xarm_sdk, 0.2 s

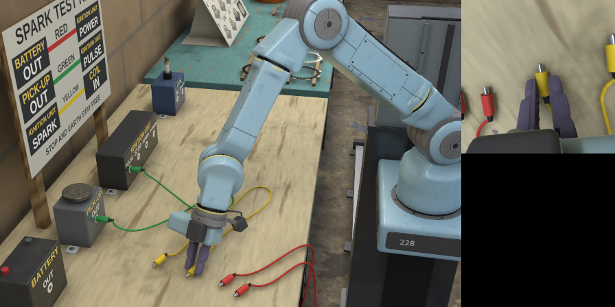R 419 -460 865, 40 -17 -90, -39 -92 0, 12. Base. Camera 1264 -220 1619, -85 -17 -50, -20 98 -1
arm.set_servo_cartesian([419.2, -459.9, 865.1, -179.9, -25.4, -23.2])
arm.set_gripper_position(137)
base.move(0.0, 0.0, 0.0)

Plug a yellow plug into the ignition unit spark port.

arm.set_servo_cartesian([415.9, -461.0, 872.1, -179.9, -25.4, -23.7])
arm.set_gripper_position(0)
base.move(-0.1, 0.0, 0.0)
